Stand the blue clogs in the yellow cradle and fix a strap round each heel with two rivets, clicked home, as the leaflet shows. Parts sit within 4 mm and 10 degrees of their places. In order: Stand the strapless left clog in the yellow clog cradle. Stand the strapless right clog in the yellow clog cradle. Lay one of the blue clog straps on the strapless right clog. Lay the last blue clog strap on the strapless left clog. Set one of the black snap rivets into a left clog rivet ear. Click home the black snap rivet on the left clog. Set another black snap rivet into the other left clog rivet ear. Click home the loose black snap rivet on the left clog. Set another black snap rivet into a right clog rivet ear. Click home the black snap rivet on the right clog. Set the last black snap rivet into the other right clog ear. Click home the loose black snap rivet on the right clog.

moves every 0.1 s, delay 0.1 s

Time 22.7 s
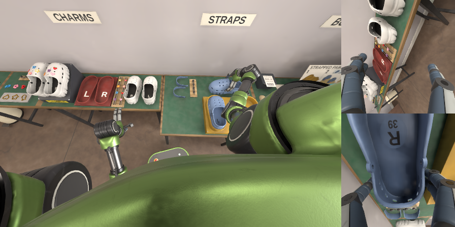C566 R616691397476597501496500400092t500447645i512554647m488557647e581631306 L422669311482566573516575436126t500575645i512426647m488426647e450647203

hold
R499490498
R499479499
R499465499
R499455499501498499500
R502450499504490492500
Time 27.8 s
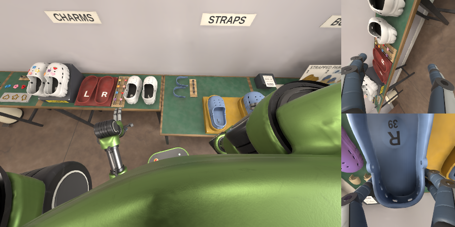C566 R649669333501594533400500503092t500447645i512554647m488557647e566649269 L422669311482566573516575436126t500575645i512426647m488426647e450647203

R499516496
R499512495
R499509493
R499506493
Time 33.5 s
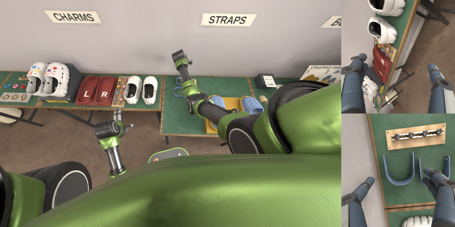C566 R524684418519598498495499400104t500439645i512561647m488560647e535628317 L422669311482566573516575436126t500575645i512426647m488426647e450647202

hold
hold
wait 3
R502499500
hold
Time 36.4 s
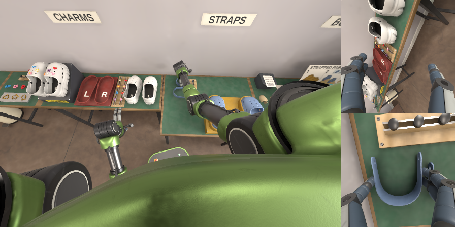C566 R526702416518598499497500400094t500444645i512556646m488554646e535629317 L422669311482566573516575436126t500575645i512426647m488426647e450647202

Rt500518501i500486501m500487501
Rt500519500i500483501m500484501
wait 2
R500490499t500519500 L492489507503498501500
R500480499 L482477517507496502500
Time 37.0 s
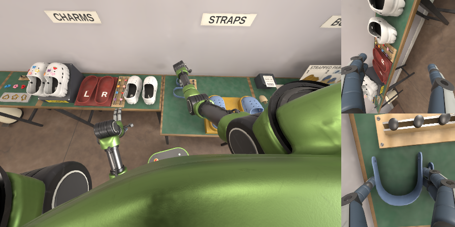C566 R526702416518598499497499400092t500446645i512556647m488554647e535629317 L422669311482566573516575436126t500575645i512426647m488426647e450647202

R500467498 L471464528511494504500
R500457496501500500500 L464455534513492505500
R502444493504500499500 L460449537514492505500
R505434491507501499500 L458445536515492505500
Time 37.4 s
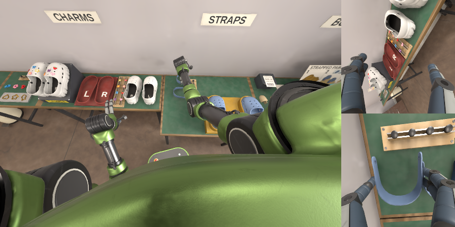C566 R526689416519598500497501400092t500446645i512556647m488554647e536631314 L411655321473555579517584448126t500575645i512426647m488426647e449650212

R508428492512503500500 L459444534515493506500
R510425495516503502500 L461446531514493506500
R512424498520503504500 L467453526512495505500
R513424498523502505500 L474463520509496504500
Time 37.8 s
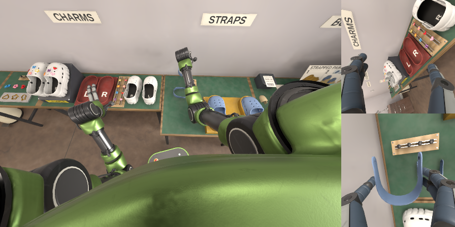C566 R529664414518597515494517402092t500446645i512556647m488554647e538636308 L396635334463538584515592465126t500575645i512426647m488426647e443652229

R513424497525502506500 L484478511
R514424496527501506500
R514425493527500506500 L499497500501499501500
R514425491528499505500
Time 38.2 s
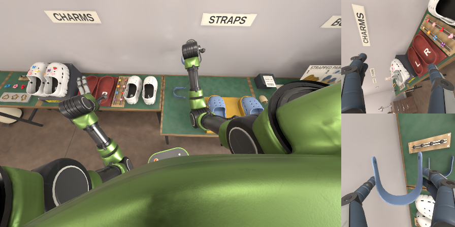C566 R533636414511589545490546412092t500446645i512556647m488554647e540640302 L391628338460533586514595470126t500575645i512426647m488426647e439651238

R513425489529499505500 L501499499
R513427488529498504500
R513427487529498503500
R513428485528498503500
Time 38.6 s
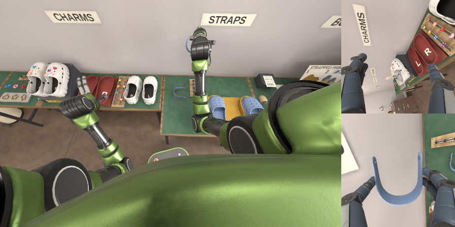C566 R538609411505568573488573433092t500446645i512556647m488554647e543643297 L391628338459532585513595471126t500575645i512426647m488426647e439651238

R513430485528498502500
R512435485526498502500
R510446487522498501500
R508457489517499501500
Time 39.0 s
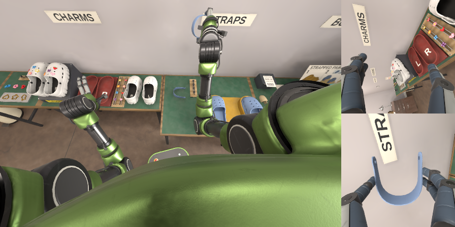C566 R542584406502541591487591460092t500446645i512556647m488554647e545644294 L391628338459532585513595471126t500575645i512426647m488426647e439651238

R504474493511499500500
hold
hold
R501499499
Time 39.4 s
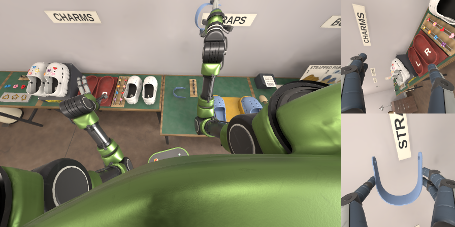C566 R543575404500529596487595471092t500446645i512556647m488554647e546644294 L391628338459532585513595471126t500575645i512426647m488426647e439651238

hold
hold
hold
L500499498
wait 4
B499493495
B497482488
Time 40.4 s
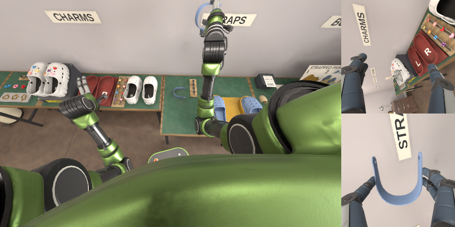C566 R544575404500529596487595471092t500446645i512556647m488554647e546644294 L391628338459532585513595471126t500575645i512426647m488426647e439651238

L504498499 B495468480
B493457472
B491448466
R505501499500500501500 B489442462
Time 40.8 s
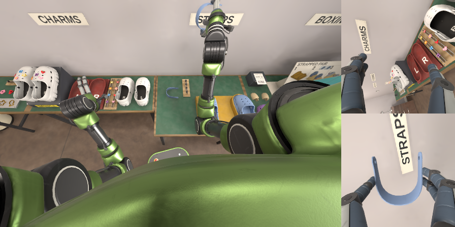C566 R545575404501529596488595472092t500446645i512556647m488554647e549644294 L392628338459532586514595471126t500575645i512426647m488426647e442651238

B489439460
R498498497 B489439460
B490443462
B490449466
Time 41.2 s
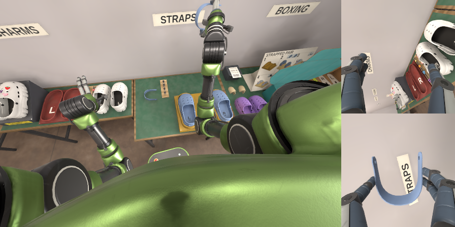C566 R543575404501529596487595471092t500446645i512556647m488554647e546644293 L391627338459532585513595471126t500575645i512426647m488426647e439651237

B492457471
B495467478
B497480487
B499492494
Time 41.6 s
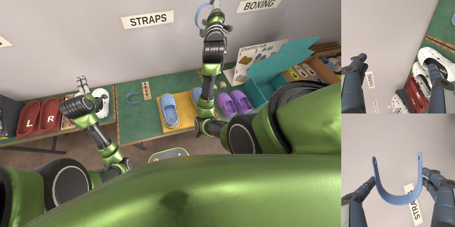C566 R543575404500529596487595471092t500446645i512556647m488554647e544644294 L390627338459532585513595471126t500575645i512426647m488426647e437651238

B501492495
B503482488
B504468480
B505456473
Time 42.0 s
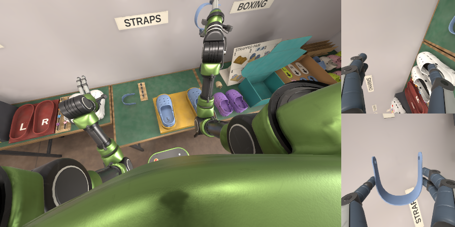C566 R544574405501529596488595472092t500446645i512556647m488554647e549644295 L392628339459532585514595471126t500575645i512426647m488426647e442651239

B506447467
B506441463
B506439461
B506440461
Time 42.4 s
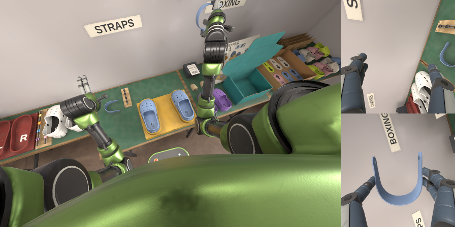C566 R544576404501529596487595471092t500446645i512556647m488554647e546644293 L391627338459532585513595471126t500575645i512426647m488426647e439651237

B506443463
B505448467
B505456471
B504466477
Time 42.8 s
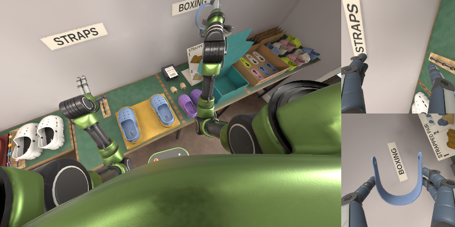C566 R543575404500529596487595471092t500446645i512556647m488554647e546644293 L391628338459532585513595471126t500575645i512426647m488426647e439651237

B503478485
B501490494
hold
hold
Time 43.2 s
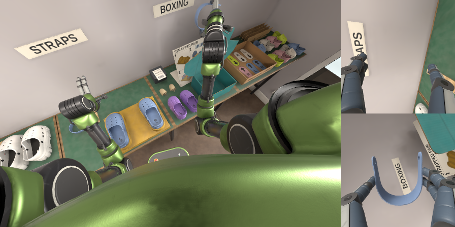C566 R543575404500529596487595471092t500446645i512556647m488554647e544644293 L390627338459532585513595471126t500575645i512426647m488426647e437651237

hold
hold
hold
hold
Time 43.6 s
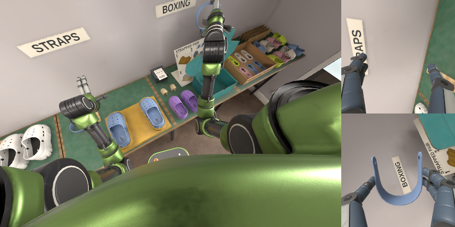C566 R544575404501529596487595471092t500446645i512556647m488554647e547644294 L391628338459532585513595471126t500575645i512426647m488426647e440651238

hold
hold
R493502494498496509500
R488507489496492520500
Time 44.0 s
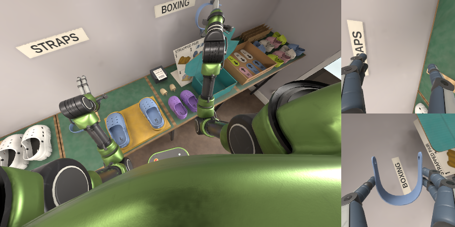C566 R544575404501529596487595471092t500446645i512556647m488554647e546644294 L391628338459532585513595471126t500575645i512426647m488426647e439651238

R482512483494488532500
R478515479491485540500
R474518476488484545500
R472519475486485548500
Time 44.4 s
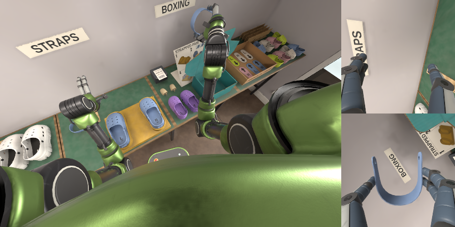C566 R537579399478532592461584462092t500446645i512556647m488554647e547646290 L391628338459532585513595471126t500575645i512426647m488426647e439651238

R471521475483487549500
R472522475481488549500
R472522475479490549500
R473522475477491548500
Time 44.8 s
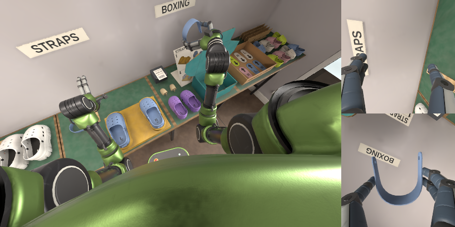C566 R526587391445524580431539440092t500446645i512556647m488554647e548648283 L391628338459532585513595471126t500575645i512426647m488426647e439651238

R473523475474493547500
R473523476472494546500
R473524476470495545500
R474524475469497544500
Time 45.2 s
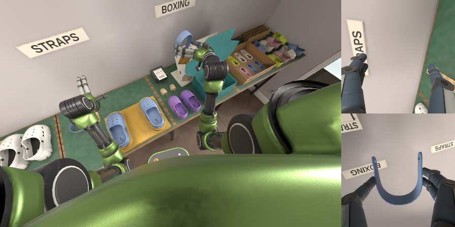C566 R516595382428508569432476431092t500446645i512556647m488554647e549650274 L391628338459532585513595471126t500575645i512426647m488426647e439651238

R475525475467498542500
R475525475465499541500
R476526475462501539500
R476526474460502536500
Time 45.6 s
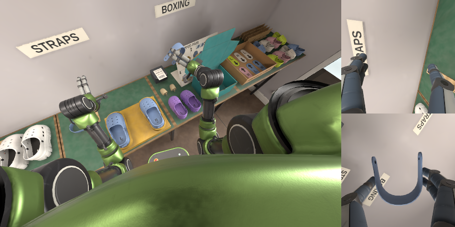C566 R506604373425494566463421451092t500446645i512556647m488554647e549651265 L391628338459532585513595471126t500575645i512426647m488426647e439651238

R476527474459503534500
R476528473457505532500
R477530472455506529500
R477530470454508525500
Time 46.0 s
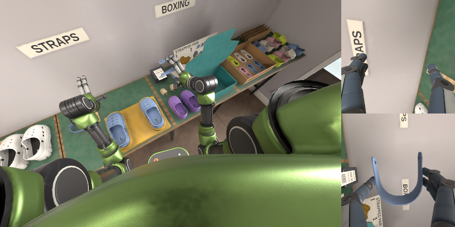C566 R497614364430497572503400499092t500446645i512556647m488554647e550652258 L391628338459532585513595471126t500575645i512426647m488426647e439651238

R478531468452509521500
R478532466451511518500
R479532464451513513500
R480531462452515509500
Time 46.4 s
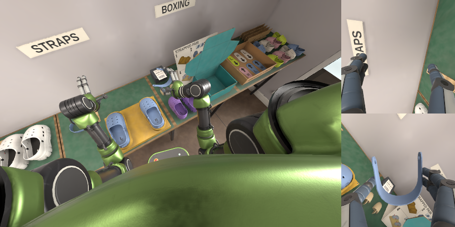C566 R489626353437522574534422552092t500446645i512556647m488554647e551652255 L391628338459532585513595471126t500575645i512426647m488426647e439651238

R482530460453517504500
R484530457455519500500
R487529455457522496500
R488530452459525493500
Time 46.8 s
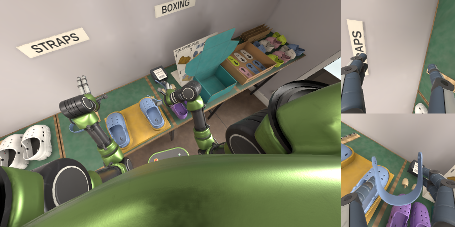C566 R482638339449559563553464577092t500446645i512556647m488554647e551652256 L391628338459532585513595471126t500575645i512426647m488426647e439651238

R490533450460528491500
R491538449463529489500
R493543456469527489500
R495545465476522491500
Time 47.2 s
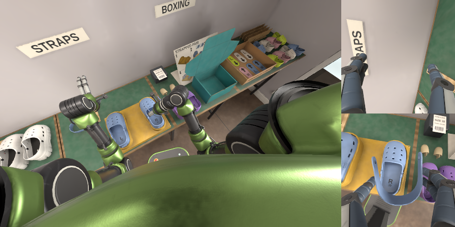C566 R479651321474589538575494565092t500446645i512556647m488554647e550652257 L391628338459532585513595471126t500575645i512426647m488426647e439651238

R498543478486514494500
R500537489
R501524496
R501511499
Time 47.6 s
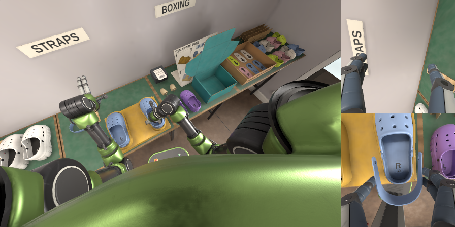C566 R477667311489597522587499549092t500446645i512556647m488554647e554651254 L391628338459532585513595471126t500575645i512426647m488426647e439651238

hold
hold
hold
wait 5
R501507500499500500500
